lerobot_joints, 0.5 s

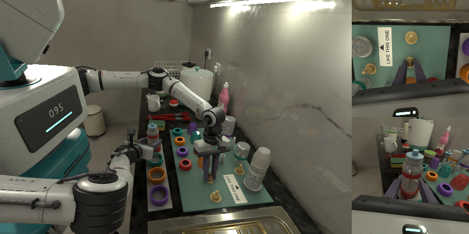R joints 83 -7 -122 101 -18 -33 -69, 323 293 57, 20 91 -37, 97 -22 -1, 54. L joints 90 26 -103 67 -81 70 -26, 588 142 26, 6 -14 -99, -91 -41 0, 22. Torso joints 384. Base. Camera 498 -359 589, -9 86 -51, 99 12 3
{"right_j1.pos": 83.4, "right_j2.pos": -6.7, "right_j3.pos": -122.0, "right_j4.pos": 100.5, "right_j5.pos": -18.3, "right_j6.pos": -32.6, "right_j7.pos": -69.1, "right_grip.pos": 42, "left_j1.pos": 89.5, "left_j2.pos": 25.6, "left_j3.pos": -102.6, "left_j4.pos": 67.2, "left_j5.pos": -81.3, "left_j6.pos": 70.1, "left_j7.pos": -25.9, "left_grip.pos": 18, "t1.pos": 383.9, "forward.pos": 0.0, "left.pos": 0.0, "turn_left.pos": 0.0}

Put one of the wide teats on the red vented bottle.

{"right_j1.pos": 83.4, "right_j2.pos": -6.9, "right_j3.pos": -122.2, "right_j4.pos": 100.4, "right_j5.pos": -18.2, "right_j6.pos": -32.6, "right_j7.pos": -69.2, "right_grip.pos": 34, "left_j1.pos": 93.6, "left_j2.pos": 27.9, "left_j3.pos": -101.3, "left_j4.pos": 70.7, "left_j5.pos": -79.2, "left_j6.pos": 74.4, "left_j7.pos": -30.2, "left_grip.pos": 15, "t1.pos": 384.8, "forward.pos": -0.2, "left.pos": 0.0, "turn_left.pos": 0.0}
